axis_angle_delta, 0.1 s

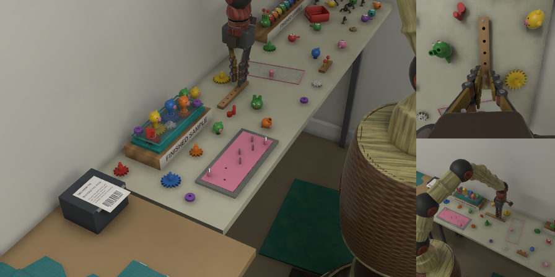R 573 -308 53, -1 0 -100, 97 -25 -1, 15. Base. Camera 247 1080 931, 23 -75 -62, -96 -28 -2

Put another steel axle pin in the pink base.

position: 0.0 0.0 -1.4
base: 0.0 0.0 0.0
